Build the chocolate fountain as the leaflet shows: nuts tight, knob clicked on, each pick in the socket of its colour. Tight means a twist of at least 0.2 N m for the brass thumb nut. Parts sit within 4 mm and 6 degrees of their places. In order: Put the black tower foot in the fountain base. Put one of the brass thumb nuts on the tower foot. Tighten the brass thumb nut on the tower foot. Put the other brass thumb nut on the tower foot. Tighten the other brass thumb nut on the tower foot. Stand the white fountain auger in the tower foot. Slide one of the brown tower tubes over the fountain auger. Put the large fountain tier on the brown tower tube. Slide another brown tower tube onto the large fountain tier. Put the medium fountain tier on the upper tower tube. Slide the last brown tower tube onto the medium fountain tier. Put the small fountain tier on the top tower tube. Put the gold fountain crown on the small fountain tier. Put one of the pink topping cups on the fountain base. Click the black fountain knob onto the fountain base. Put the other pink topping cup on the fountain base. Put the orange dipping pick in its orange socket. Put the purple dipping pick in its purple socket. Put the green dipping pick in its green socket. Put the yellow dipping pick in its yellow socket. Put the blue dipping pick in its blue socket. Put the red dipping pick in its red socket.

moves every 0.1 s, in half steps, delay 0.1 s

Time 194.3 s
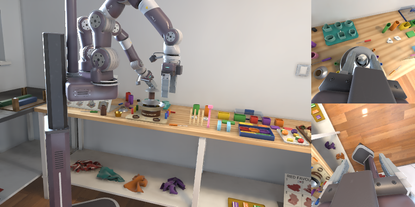C515 R517553490500600500464500407094e466454510 L501579670551570550570500429045e434485621

L498502500500500502500
L496506500
L496508498500500502500
L496510500
L498510500
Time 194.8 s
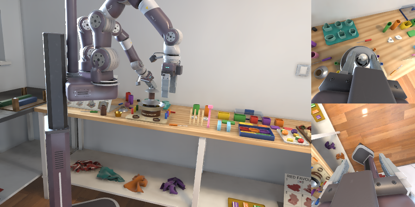C515 R517553491500600500464500407094e466454510 L501580670550571550570501429045e435485621

L498510500
L498510500
L500510500
L498510500
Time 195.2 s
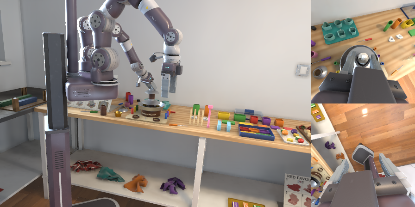C515 R517553491500600500464500407094e466454510 L501583670550571550570501429045e435487621

L498510500
L500508500
L500508500
L498510500
